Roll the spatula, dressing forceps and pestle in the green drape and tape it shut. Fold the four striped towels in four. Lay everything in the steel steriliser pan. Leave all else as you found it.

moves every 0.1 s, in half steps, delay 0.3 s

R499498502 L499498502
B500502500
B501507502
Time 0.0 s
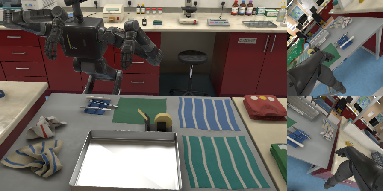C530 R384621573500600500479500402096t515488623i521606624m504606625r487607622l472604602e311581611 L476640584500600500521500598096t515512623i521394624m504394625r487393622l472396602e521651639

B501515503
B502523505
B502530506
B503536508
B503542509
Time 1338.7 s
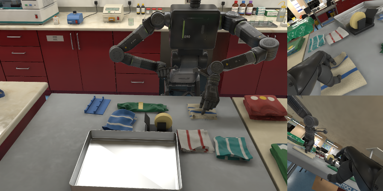C530 R539666571512549414499413450040t515509624i515584626m507544574r490540566l478539560e459637618 L578674513474597501503500600023t516479624i515427625m506456570r490460563l479461557e666609558

L486500529t499501501m500500502r500500502
L486500529i499500500m500500503r500500502l500501501
L486498529l500501501
L485500530i500501500r500500501l500500501
L483500529m500500501r500500501l501500501
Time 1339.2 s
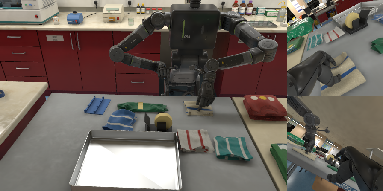C530 R538666571512549414499413450040t515509624i515584626m507544574r490540566l478539560e459637618 L574674521474597501502500600021t516478624i516428625m506456570r490460562l479460556e664611558

L484498528
L484498528m500500501r500500501
L482498527l500500501
L482498527
L482498527
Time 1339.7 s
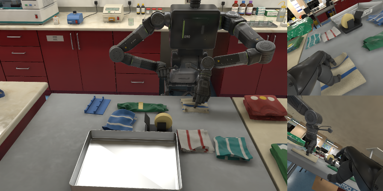C530 R538666571512549414499413450040t515509624i515584626m507544574r490540566l478539560e459637618 L570674528474597501503500600021t515478624i515428625m506456572r490460564l479461558e662613557

L481498526
L481500526
L479500525
L479498525
L483498522
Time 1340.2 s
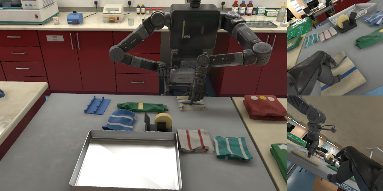C530 R538666571512549414499413450040t515509624i515584626m507544574r490540566l478539560e459637618 L565674535475597501503500600021t515478624i515428625m506456572r490460565l479461559e656616557

L484498521
L487498515
L490498510
L496498507
L501500503
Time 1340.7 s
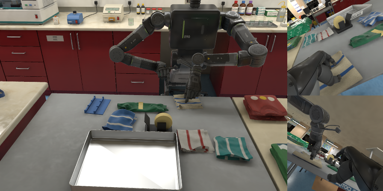C530 R538666571512549414499413450040t515509624i515584626m507544574r490540566l478539560e459637618 L561674540475597501503500600021t515478624i515428625m506456572r490460565l479461559e652618556

hold
Lt500505500i499494500m500500502r500500501l500500501
Lt500510500i499490500
Lt500510500i500491500r500500501
Lt500508500
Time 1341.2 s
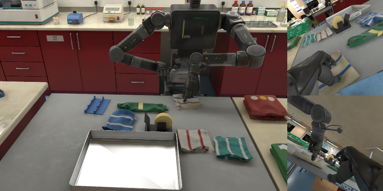C530 R538666571512549414499413450040t515509624i515584626m507544574r490540566l478539560e459637618 L559674541475597501503500600021t515479624i515428625m506456573r490460565l479461559e650618556

Lt500503500
hold
Lt500499500
L502498501
L500500504499502502500
L500502507499504502500
L502502508500506500500
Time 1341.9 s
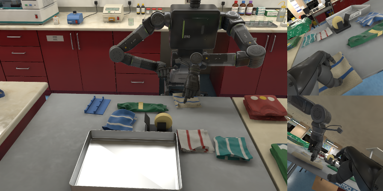C530 R538666571512549414499413450040t515509624i515584626m507544574r490540566l478539560e459637618 L559674541475597501503500600037t515489624i515418625m506456574r490460566l478461559e650618556

L502502508500506500500
L502502508
L502502508500504500500
L502502508500506500500t500501500
L502502508502506501500
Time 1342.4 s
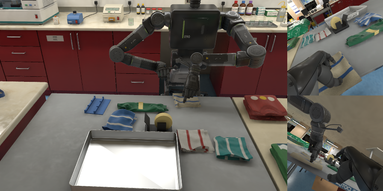C530 R538666571512549414499413450040t515509624i515584626m507544574r490540566l478539560e459637618 L559674543474597501506500600036t515488624i515418625m506456574r490460566l478461559e651619557

L502502508502506501500
L502502508500504500500
Lt499502500
hold
Li500501501
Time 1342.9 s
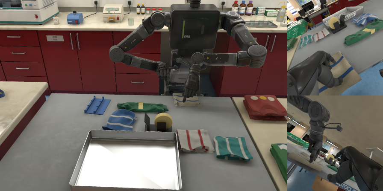C530 R538666571512549414499413450040t515509624i515584626m507544574r490540566l478539560e459637618 L559674545474597503510500599035t516487624i515418625m506456574r490460566l478461559e652619557

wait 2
Lt499501500
Li500501500
L502494501t498501500
L502482501
L503472499500502500500i500501499
L503468499t501500500i500500499
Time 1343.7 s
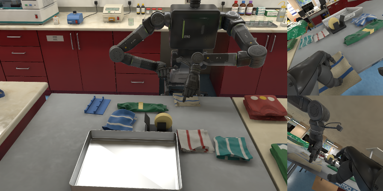C530 R538666571512549414499413450040t515509624i515584626m507544574r490540566l478539560e459637618 L559674545474597503511500599036t515488624i515418626m506456574r490460566l478461559e652619557

L507472500t501499500
L511476497i500499500
R504502500 L518472492500498500500
R509504501497500501500 L526466487500496500500e523474497
R513510501496500500500 L535460483500494500500e532468497
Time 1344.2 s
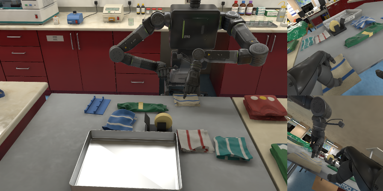C530 R538666571512549414499413450040t515509624i515584626m507544574r490540566l478539560e459637618 L560668545474597503512500599036t515489624i515419625m506456574r490460566l478461559e653616556

R518514501493500500500 L541456480502494501500e540466502
R522518501493500500500 L546460476
R527520502490500501500 L548470472500496500500
R530522501490500501500 L548480468500496500500
R532520500488500500500 L548484465500496500500
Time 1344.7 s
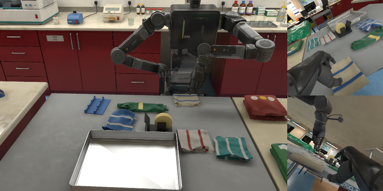C530 R541668571512546412499411454040t515509624i515584626m507544574r490540566l478539560e462640618 L567659541474597502508500600036t515488624i515418625m506456574r490460566l478461559e660610556

R532516500490500501500t500504500i500497500r500500499l501500499 L549488463
R532514500491500499500t500500499i500501500r500500499l501500500 L550488462500498500500e546480517
R532512497493500500500t500499500i500500499r499500500 L550490457e545480519
R531512495493500500500t500499500i500500499r500500501 L551492456500498500500e544482520
R531510490493500500500i500499500 L551492451
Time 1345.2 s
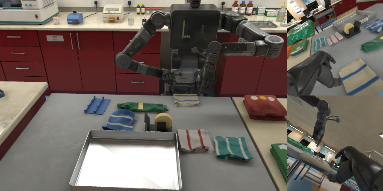C530 R548673571511538408499408461037t515511624i515583626m507544574r490540566l479539559e469648616 L579655533474597502506500600036t515488624i515418625m506456574r490460566l478461559e671606560

R533510487 L551494448500498500500
R530506487496500500500 L547496451500498500500
R526504487496500500500 L541498457
R519502490e520508486 L532498465
R516500493497500501500 L524498475500498500500
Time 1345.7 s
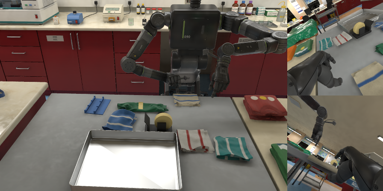C530 R557676568511533406499406467038t515510624i515583625m507544574r490540566l479539560e479655614 L592654521474597502504499600036t515488624i515418625m506456574r490460566l478461559e683601565

R509500496 L513498485
hold
hold
hold
hold
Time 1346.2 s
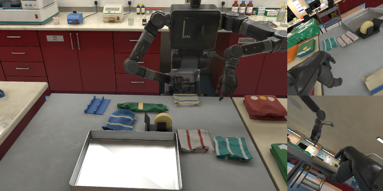C530 R560676567511530405499405469038t515510624i515583625m507544574r490540566l479539560e482656612 L598653515474597501503499600036t515488624i515418625m506456574r490460566l478461559e685601567

hold
R497500501
L497500501
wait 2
L500498500
hold
R501498498
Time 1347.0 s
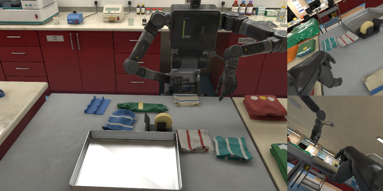C530 R560676567511531405499405469038t515510624i515583625m507544574r490540566l479539560e482656612 L597654515474597501503499600036t515488624i515418625m506456574r490460566l478461559e685601567

R499498490
R499498481
R498498471
R499496465501498498500t500503500i500497500
R499494462503498499500t500504500i500496500r500500499
R498492467505500499500t500501500i500499500
R499492481507500500500t500504500i500497500
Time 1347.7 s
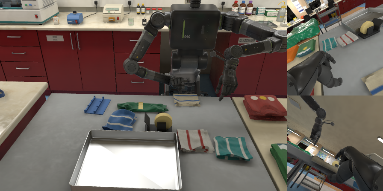C530 R560676563511530405499405469038t515510624i515583625m507544574r490540566l479539560e482656611 L597654515474597501503500600036t515488624i515418625m506456574r490460566l478461559e685601567

R500492493i500496500
R500492500504500500500t500499500i500499500
R499492502506500501500t500503500i500496500
R499494502507500500500t500504500i500495500
R500494500507500500500t500508500
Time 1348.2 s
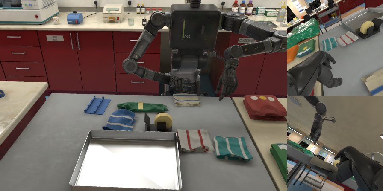C530 R560675557512535407499406465030t515515624i515577625m507544574r490540566l479539560e480654609 L597654515474597501503499600036t515488624i515418625m506456574r490460566l478461559e685601567

R500494500507500500500t500504500i500495500
R500494500507500500500t500504500i500495500
R499496502507500500500t500504500i500495500
R499496502t500504500i500496500
R499496502503500499500t500504500
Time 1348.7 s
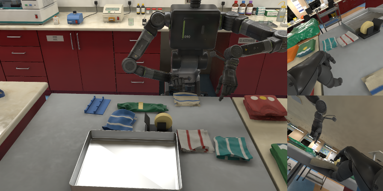C530 R560674557512541409499409459021t515521624i515570625m507544574r490540566l479539560e479653609 L597654515474597501503499600036t515488624i515418625m506456574r490460566l478461559e685601567

R500498500503500499500t500503499i500496499
R500498500t500501500i500499500
Rt500502500i500498500
Rt500506499i500494499m500500499r500500499l500500499
Rt500501500i500501500m499500500r500500501l499500500
